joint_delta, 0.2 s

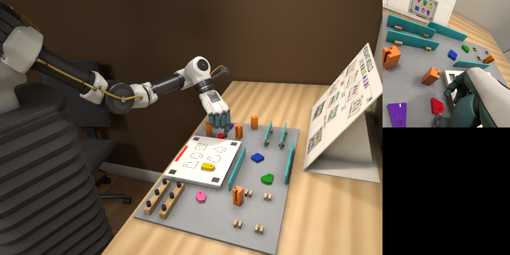R joints 38 6 51 -31 -98 102, 516 -398 45, 0 0 -100, -32 -95 0, 23, tips 15 20 124, 15 73 125, 6 43 74, -10 40 66, -21 39 59. Torso joints 440. Base. Camera -175 -955 559, 61 62 -49, 67 -74 -10

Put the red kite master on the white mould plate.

R501498461502530523495t500501500i500498500m499500500r500500501l500500501 B500500500
